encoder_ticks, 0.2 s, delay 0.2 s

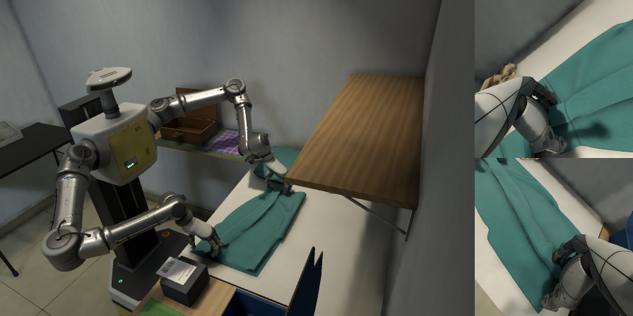R joints 56 59 -57 111 -123 70 -133, 566 -170 30, -12 -3 -99, 95 27 -13, 73, tips 12 9 134, 25 97 136, 7 100 135, -11 94 132. L joints 84 64 -106 109 52 -48 83, 679 261 31, -13 0 -99, -99 -1 13, 68, tips 12 -9 134, 24 -93 135, 6 -93 136, -11 -94 132. Torso joints 611. Base. Camera 1143 -789 904, -45 73 -52, 87 48 -10
2683,2722,1404,3308,645,2848,538,73,12,9,134,25,97,136,7,100,135,-11,94,132,3005,2777,843,3283,2645,1506,2996,68,12,-9,134,24,-93,135,6,-93,136,-11,-94,132,611,0,0,2048

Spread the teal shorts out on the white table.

2684,2730,1401,3334,659,2871,551,70,11,8,134,25,95,136,6,93,136,-11,94,132,3013,2787,843,3315,2669,1488,2993,69,11,-9,134,24,-93,135,6,-93,136,-11,-94,132,612,0,0,2048
